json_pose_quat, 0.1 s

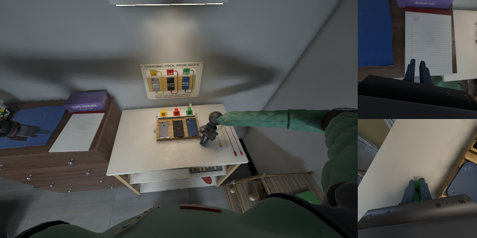R 558 -217 815, -31 34 -89, 74 67 0, 15. L 568 620 1067, 46 -13 -88, -26 -96 1, 13. Base. Head -6 50. Camera 136 -5 1611, 64 -7 -77, -10 -99 0
{"right": {"position": [0.558, -0.217, 0.815], "rotation": [0.218, -0.394, -0.888, -0.097], "gripper": 0.015}, "left": {"position": [0.568, 0.620, 1.067], "rotation": [0.036, 0.961, -0.128, 0.242], "gripper": 0.013}, "base": [0.000, 0.000, 0.000], "head": [-0.105, 0.872]}

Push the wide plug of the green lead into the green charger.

{"right": {"position": [0.558, -0.217, 0.822], "rotation": [0.218, -0.394, -0.888, -0.096], "gripper": 0.006}}
